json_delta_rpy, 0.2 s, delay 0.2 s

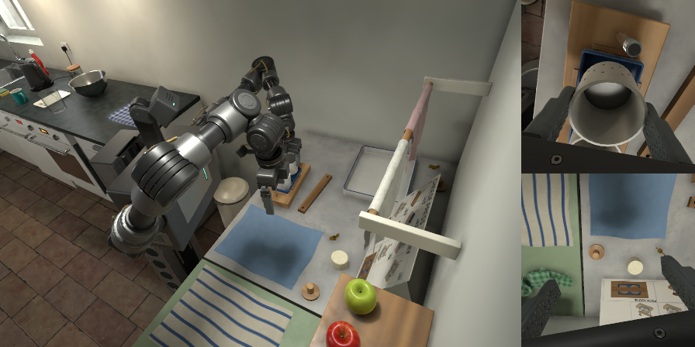R 451 -75 396, 0 0 -100, 0 100 0, 110. L 361 393 117, 0 -1 -100, 98 -20 0, 71. Base. Camera 674 -654 1026, -30 69 -66, 95 28 -14

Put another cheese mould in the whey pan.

{"left": {"position": {"x": -0.2, "y": -0.3, "z": -2.6}, "rotation": {"roll": 0.3, "pitch": -0.4, "yaw": 0.5}, "grip": 0.62}}
